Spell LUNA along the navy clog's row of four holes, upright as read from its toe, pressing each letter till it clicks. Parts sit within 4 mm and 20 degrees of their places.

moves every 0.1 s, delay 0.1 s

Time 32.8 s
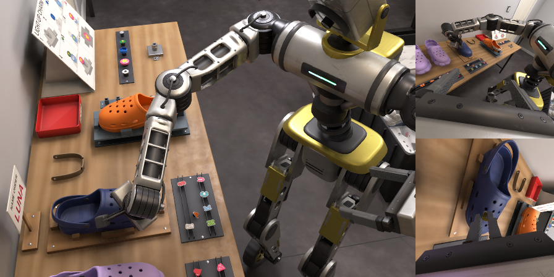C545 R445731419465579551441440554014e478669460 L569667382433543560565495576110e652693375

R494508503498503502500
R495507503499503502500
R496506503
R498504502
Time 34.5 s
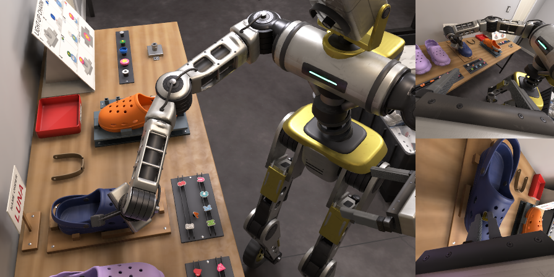C545 R442736422465579551446439557014e478671461 L570667382433542560565496576110e652693375

R497510505
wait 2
R498505503
R500502501500500499510
R500501501500500499508
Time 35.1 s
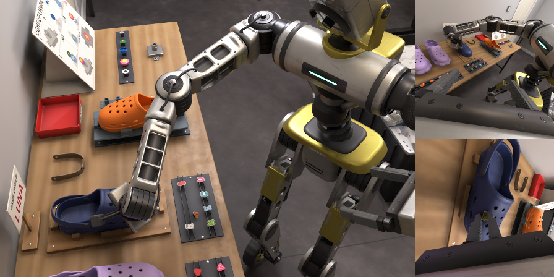C545 R442736422465579551446439557014e478671461 L569667382433543560565495576110e652693375

hold
R500500500
R501499499
R506490496
R511481494498500500505
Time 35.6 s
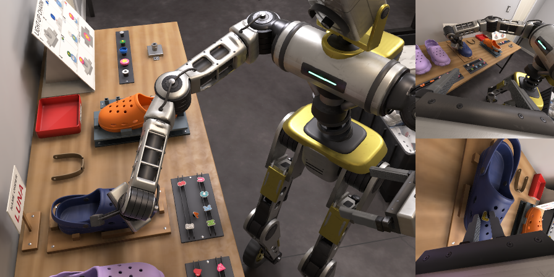C545 R442736422465579551445439557022e478671461 L569667382433543560565495576110e652693375

R513484499492499500500
R514493507485498500500
R513496511482497500500
R514497512478497499500
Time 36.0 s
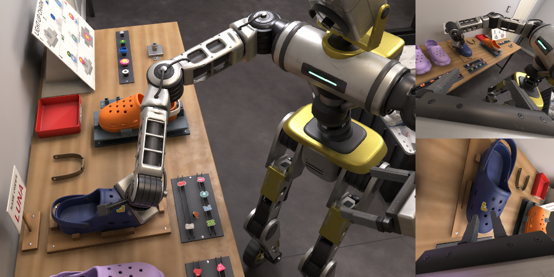C545 R448730423464585537444448565027e469666475 L569667382433543560565495576110e652693375

R515498512472497499500
R515499513468497499500
R518500515465496499500
R523501518465498498500
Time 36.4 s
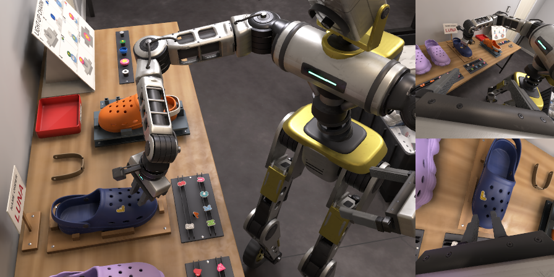C545 R453729427463593503441474576027e462665496 L569667382433543560565495576110e652693375

R534504527473504497500
R543510535483510495500
R547516537490516492500e508506530
R546521537495521488500
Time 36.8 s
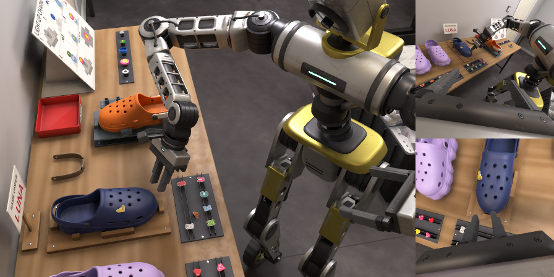C545 R467731439465588468445509583027e464669524 L569667382433543560565495576110e652693375

R543522536498524485500
R539522534501525483500
R532518527504523483500
R525514520505519485500
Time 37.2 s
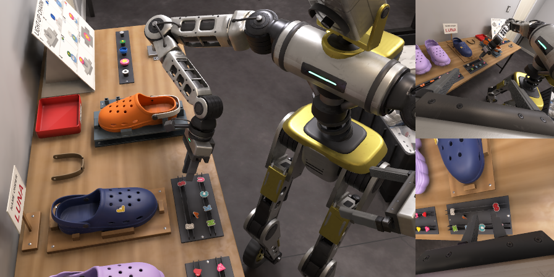C545 R487741455476594476483521596027e467673531 L569667382433543560565495576110e652693375

R517509513505513490500
R510505508504508494500
R504502504502504497500
hold
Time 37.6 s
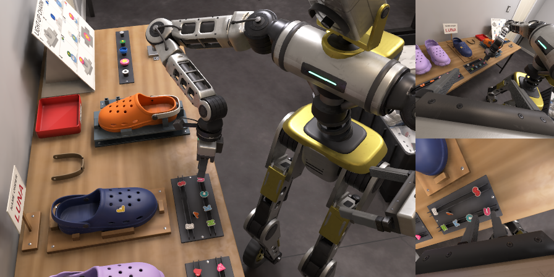C545 R494744461485598485503516599027e467674530 L569667382433543560565495576110e652693375

R500500500
hold
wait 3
R499504500504500495500e497496495
R499508499509500491500
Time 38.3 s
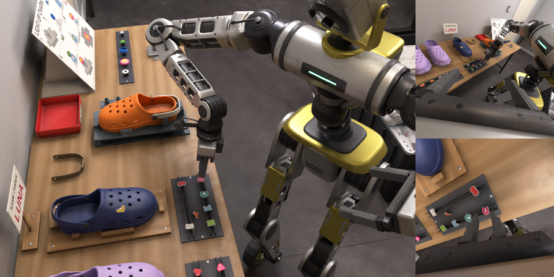C545 R494745461486598486504515599027e467674529 L569667382433543560565495576110e652693375

R498511497510500490500
R499514498509500491500
R499514499505500495500
R500512500
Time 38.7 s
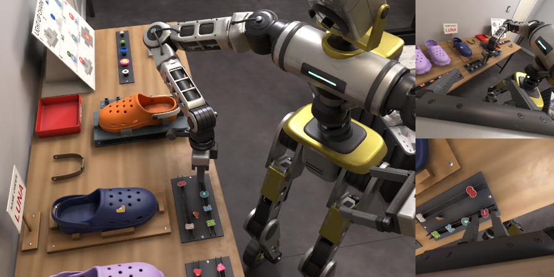C545 R493750460500600499505501600027e466676524 L569667382433543560565495576110e652693375

R500507501
R500503500500500500500
hold
hold
R500500500500500500487
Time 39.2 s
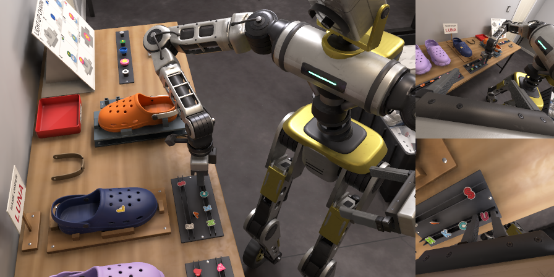C545 R493752460500600500505500600027e466676524 L569667382433543560565495576110e652693375

hold
hold
hold
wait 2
R499489500
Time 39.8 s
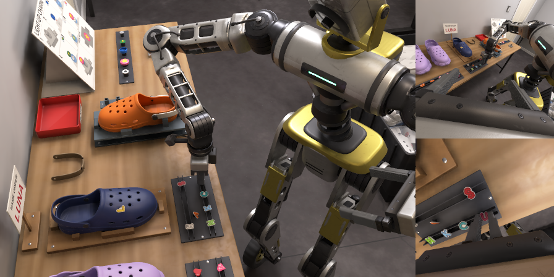C545 R493752460500600500505500600016e466676524 L569667382433543560565495576110e652693375

R498477499
R489469492498499503500
R477467484496499507500
R464471476494498513500
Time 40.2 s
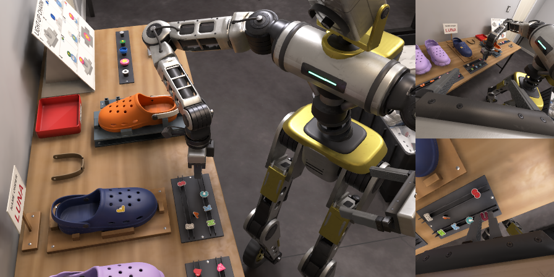C545 R490742458497600498504502600016e465673525 L569667382433543560565495576110e652693375

R455476470492496517500
R451480467492495519500e496492488
R450481466494494518500e495491485
R450485465499493513500
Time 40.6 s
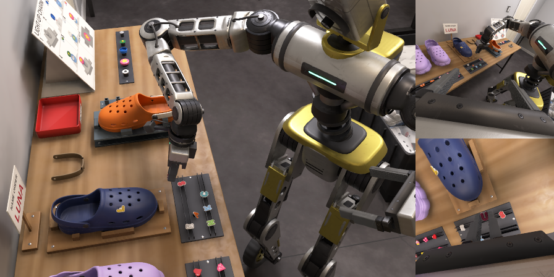C545 R470732445473595487496513599016e464669521 L569667382433543560565495576110e652693375

R450490466506493508500
R456495470511495503500
R465498476514496500500
R476500484512497499500
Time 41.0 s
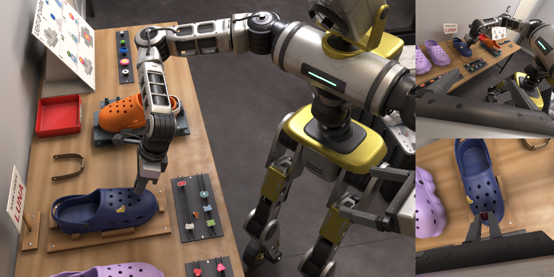C545 R450728431465594494487502599016e462668508 L569667382433543560565495576110e652693374

R486501491509498500500
R494501496
R498500499501500500500
R500500500
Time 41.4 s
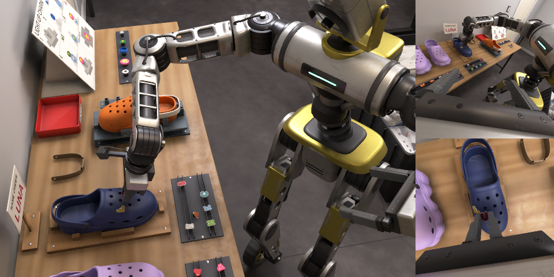C545 R445728428466594503484491598016e462667498 L569667382433543560565495576110e652693375

hold
hold
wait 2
R496504501
R492508501500501500500
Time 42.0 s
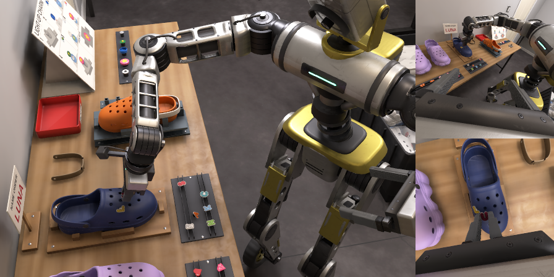C545 R445728428466594503484491598016e462667498 L569667382433543560565495576110e652693375

R492509501
R494507500500501500500
R496505500
R498504500
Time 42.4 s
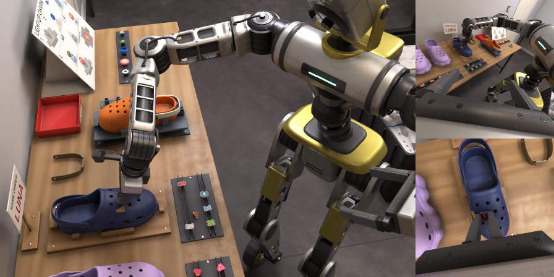C545 R442732428466594504486491599016e463669497 L569667382433543560565495576110e652693375

R499504500
R499503500
hold
hold
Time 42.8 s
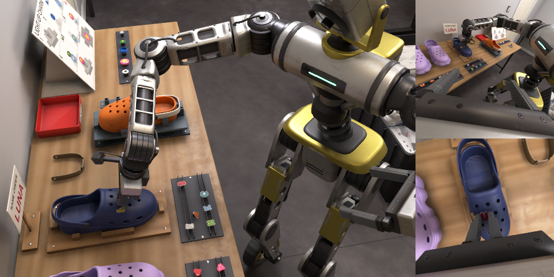C545 R441733428466594504486491599016e463669497 L569667382433543560565495576110e652693375

hold
R500501500
hold
R499501500
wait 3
R500501500500500500508
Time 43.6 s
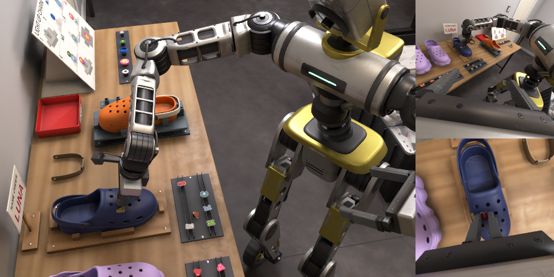C545 R441733428466594503486491599016e463669497 L569667382433543560565495576110e652693375

hold
hold
hold
R500499500
R501497500
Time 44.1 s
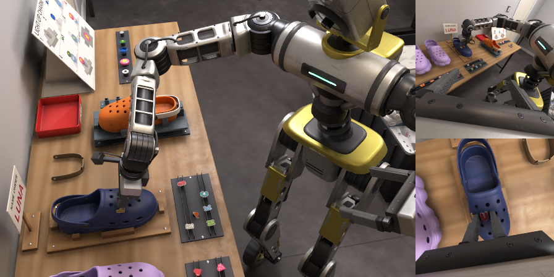C545 R441734428466594503486491599024e463669497 L569667382433543560565495576110e652693375

R501496500
hold
hold
R500500500500500500476
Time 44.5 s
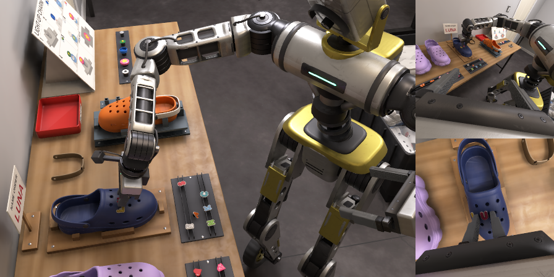C545 R441732428466594503485491599024e463669497 L569667382433543560565495576110e652693375

hold
hold
hold
hold
R499502500
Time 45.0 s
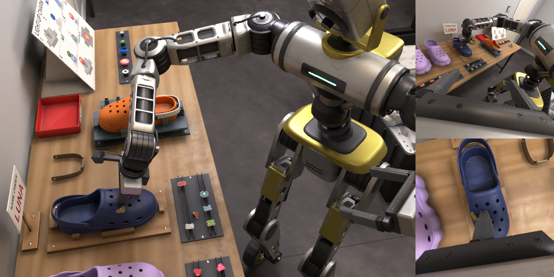C545 R441732428466594503485491599000e463669497 L569667382433543560565495576110e652693375

R499504500
R498505500
R498506500
R498507501
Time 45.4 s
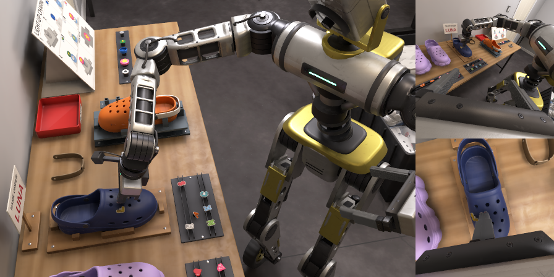C545 R441733428466594503486491599000e463669497 L569667382433543560565496576110e652693375

R497509501500500500500
R496511501
R496513501
hold
hold
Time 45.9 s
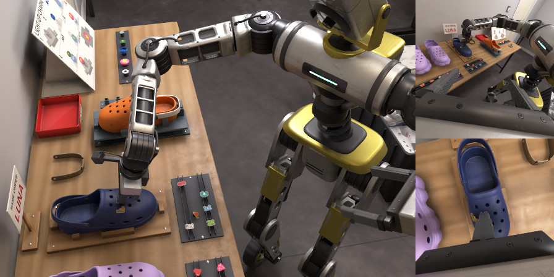C545 R441733428465594503486492599000e463670497 L570667382433542560565496576110e652693375

R501500500
R508489499499499499531
R524484498491496500500e497491518
R537485497482492501500
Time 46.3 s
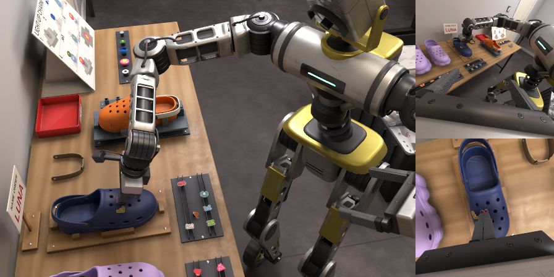C545 R445730427466594497483497598030e462668500 L569667382433543560565495576110e652693374

R542495498478487502500
R543502497479482503500
R547508496491475506500
R550512495505470509500
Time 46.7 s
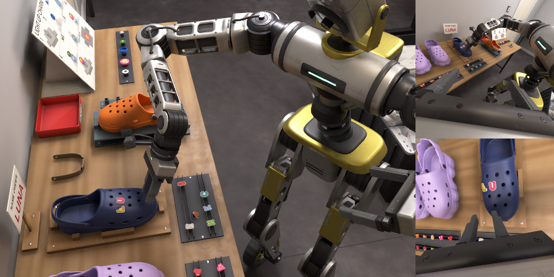C545 R464730426466587465457519588031e463670514 L569667382433543560565495576110e652693374

R548516495513466511500
R543518496515463510500e500502473
R538518497516461509500e500498473
R535516497516461507500e501497473
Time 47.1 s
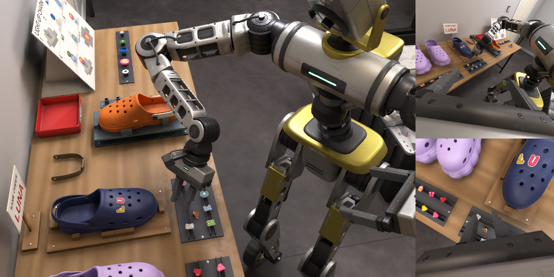C545 R483737424471590467416493554031e462671503 L569667382433543560565495576110e652693375

R532515498516460505500e502497475
R529513498516460503500e502495476
R525511498513464501500e502493479
R520509498510470499500e502494484
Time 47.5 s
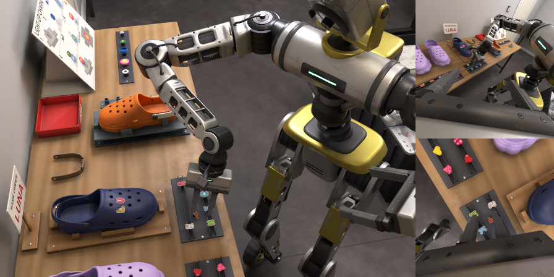C545 R495742424482595474402482503031e463670495 L569667382433543560565495576110e652693375

R513506499507478499500
R508503499504486499500
R504502500502494499500
hold
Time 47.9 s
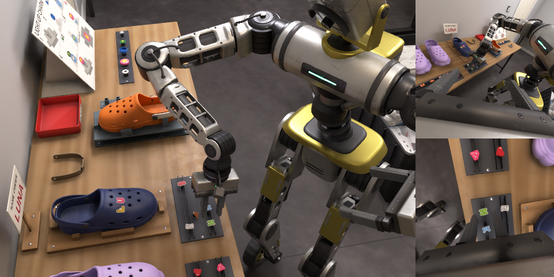C545 R500744423490597478405485473031e464668489 L569667382433543560565495576110e652693375

R500500500500500500500
hold
R500500500
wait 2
R499503500506500498500
R499505499511500495500
R499507497514500494500
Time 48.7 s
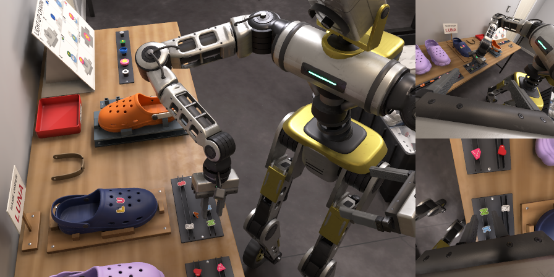C545 R500745423493598484405488473031e465668487 L569667382433543560565495576110e652693375

R499509498514500494500
R500511499509500496500
R500512499
R500511500
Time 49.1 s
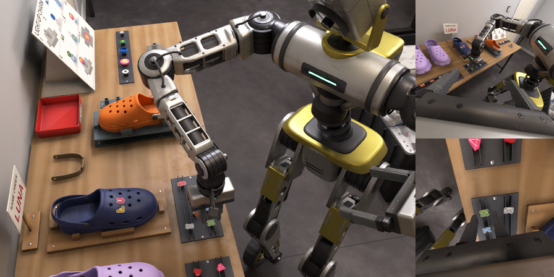C545 R500749422500600500404500472031e467670481 L569667382433543560565495576110e652693375

R500508500500500500500
R500505500
hold
R500500500
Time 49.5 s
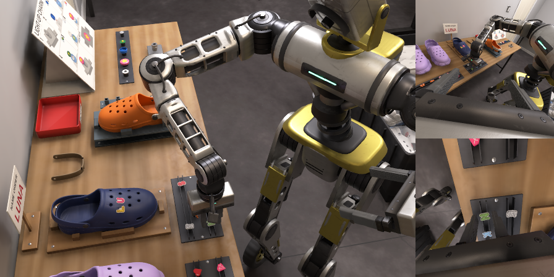C545 R500752422500600500404500472031e467671481 L569667382433543560565495576110e652693375

R500500500500500500487
hold
hold
hold
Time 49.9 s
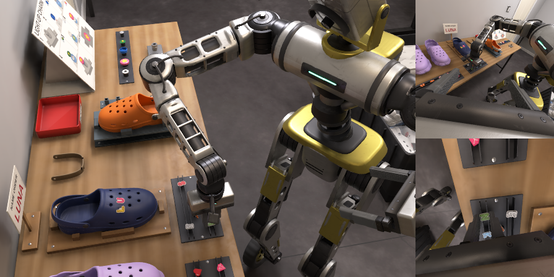C545 R500752422500600500404500471021e467671481 L569667382433543560565495576110e652693375

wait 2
R500489500
R498477501
R487468503497500503500
R472467506495501507500
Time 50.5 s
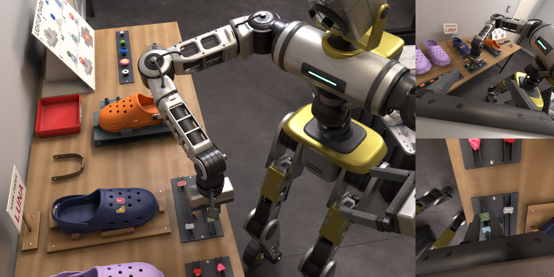C545 R498744423498600498404498471021e465667484 L569667382433543560565495576110e652693375

R457471510491502512500
R448476512488502516500
R443480514487502517500e493484545
R442482514487503515500
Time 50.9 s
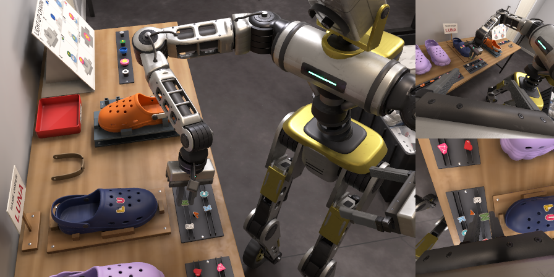C545 R480734427480597485406477476021e462661496 L569667382433543560565495576110e652693375

R441485514491504510500
R440489514497504504500
R445494512502505500500
R454498510506505499500
